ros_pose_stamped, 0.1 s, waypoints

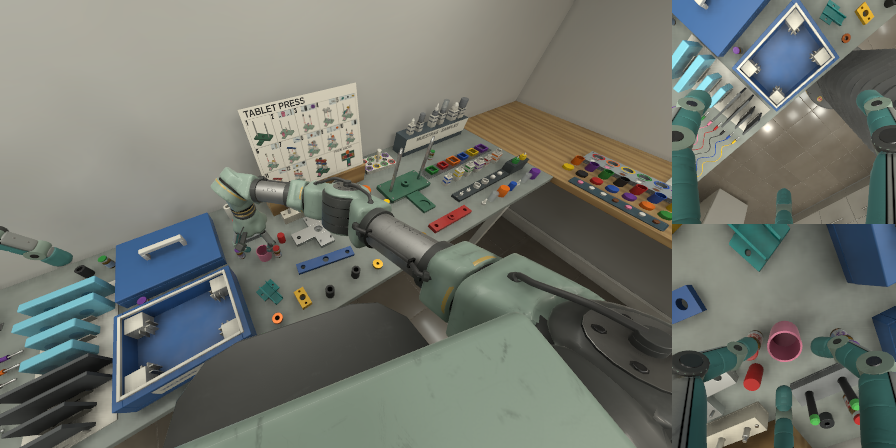R 553 83 85, 0 0 -100, 74 68 0, 59, tips 0 -37 147, 33 19 147, -33 19 147. L 328 330 451, 0 0 -100, 0 -100 0, 142, tips 0 82 147, 71 -41 147, -71 -41 147. Base. Camera 98 -21 681, 59 -20 -78, -31 -95 0
right_pose: {position: {x: 0.5529, y: 0.0833, z: 0.0846}, orientation: {x: -0.402, y: -0.915, z: -0.001, w: 0.002}}
right_gripper: {position: 0.0593}
right_thumb: {thumb_x: 0.0000, thumb_y: -0.0372, thumb_z: 0.1470}
right_index: {index_x: 0.0327, index_y: 0.0188, index_z: 0.1468}
right_middle: {middle_x: -0.0330, middle_y: 0.0189, middle_z: 0.1469}
left_pose: {position: {x: 0.3283, y: 0.3302, z: 0.4508}, orientation: {x: 1.000, y: 0.001, z: -0.001, w: 0.000}}
left_gripper: {position: 0.1421}
left_thumb: {thumb_x: 0.0000, thumb_y: 0.0820, thumb_z: 0.1466}
left_index: {index_x: 0.0711, index_y: -0.0411, index_z: 0.1465}
left_middle: {middle_x: -0.0711, middle_y: -0.0410, middle_z: 0.1465}
base: {forward: 0.0000, left: 0.0000, turn_left: 0.000}

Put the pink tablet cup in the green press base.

right_pose: {position: {x: 0.5523, y: 0.0843, z: 0.0609}, orientation: {x: -0.398, y: -0.917, z: 0.003, w: 0.003}}
right_gripper: {position: 0.0594}
right_thumb: {thumb_x: 0.0000, thumb_y: -0.0370, thumb_z: 0.1470}
right_index: {index_x: 0.0337, index_y: 0.0190, index_z: 0.1467}
right_middle: {middle_x: -0.0334, middle_y: 0.0198, middle_z: 0.1469}
left_pose: {position: {x: 0.3283, y: 0.3306, z: 0.4507}, orientation: {x: 1.000, y: 0.001, z: -0.001, w: 0.000}}
